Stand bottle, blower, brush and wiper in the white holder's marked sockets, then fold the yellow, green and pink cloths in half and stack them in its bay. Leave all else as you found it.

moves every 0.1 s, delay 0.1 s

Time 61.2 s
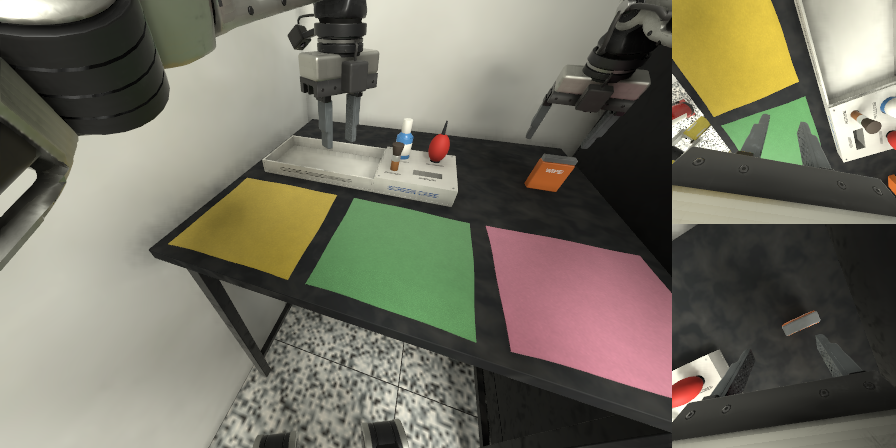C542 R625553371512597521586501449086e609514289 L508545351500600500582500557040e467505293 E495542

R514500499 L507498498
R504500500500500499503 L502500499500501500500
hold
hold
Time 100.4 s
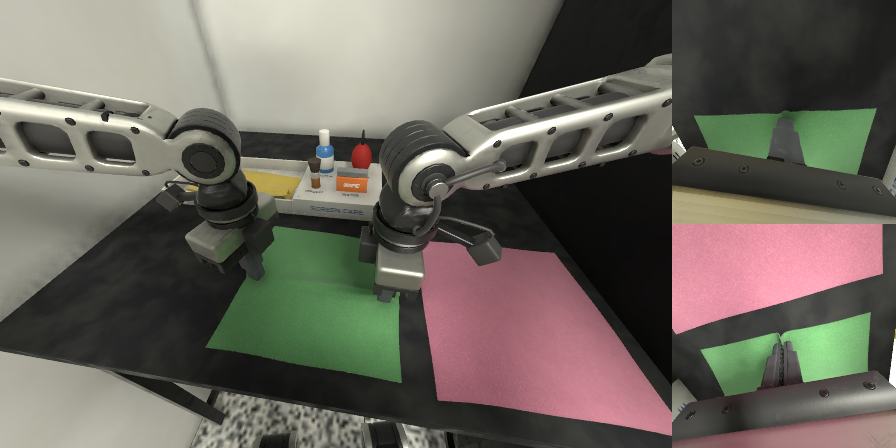C542 R524583298499600500482500402002e595513299 L473583307500600500544500590000e407510283 E495542

L500491500500500499540
L500493501500500500500
L500499502
L499505501
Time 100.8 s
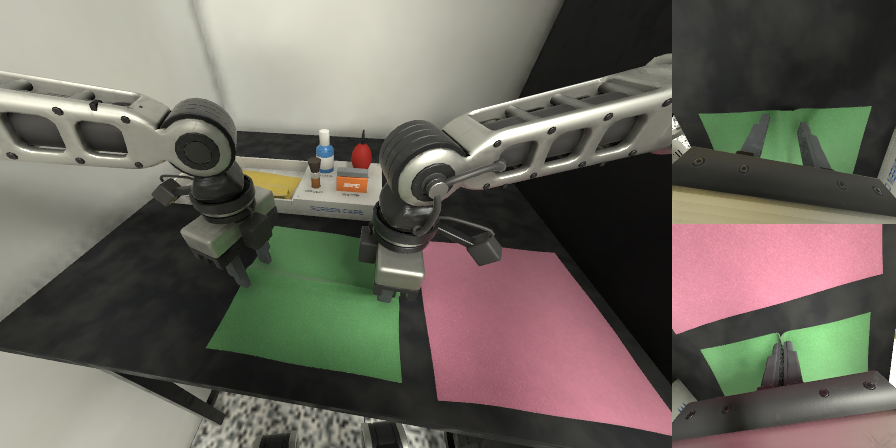C542 R524583298499600500482500402002e595513299 L473580307501600500544500590040e407509282 E495542

L499509500
L500506500
hold
hold
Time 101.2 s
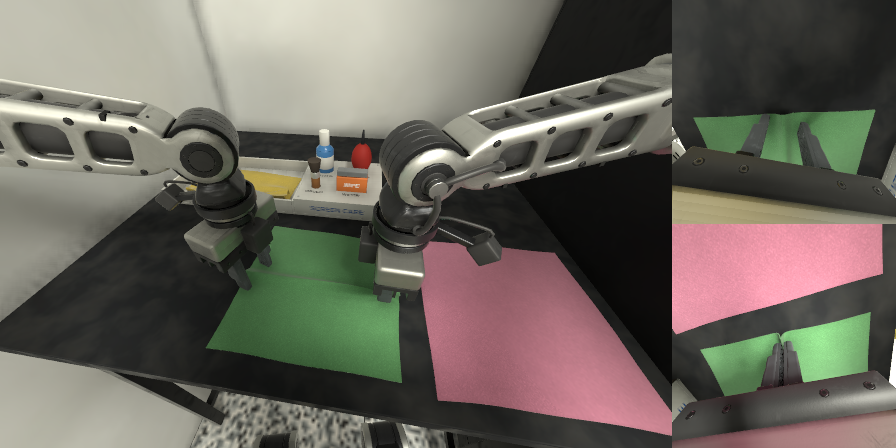C542 R524583298499600500482500402002e595513299 L472583308500600500544500590040e407510283 E495542

L500501500
L500502500
L501503500
hold
L501503500500500500492
hold
L501503500500500500490
L501503500500500499492
